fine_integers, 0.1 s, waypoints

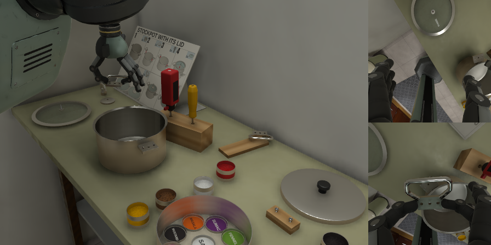R 534 44 190, 0 0 -100, 21 -98 0, 39, tips 0 -29 130, 23 78 145, 0 27 131, -23 78 145. L 442 250 292, 0 1 -100, 41 -91 -1, 126, tips 0 76 145, 23 -74 147, 0 -74 147, -23 -74 147. Base. Camera -328 -488 588, 83 30 -47, 34 -94 0
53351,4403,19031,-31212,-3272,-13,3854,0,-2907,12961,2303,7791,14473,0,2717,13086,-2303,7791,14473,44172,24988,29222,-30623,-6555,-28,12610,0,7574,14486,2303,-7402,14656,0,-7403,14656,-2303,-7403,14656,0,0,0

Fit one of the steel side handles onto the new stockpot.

53225,4764,18023,-30823,-5900,-8,2428,0,-1959,12542,2303,7799,14466,0,1175,12438,-2303,7799,14466,44167,24957,29202,-30616,-6555,-29,12610,0,7573,14486,2303,-7402,14656,0,-7403,14656,-2303,-7403,14656,15,19,1
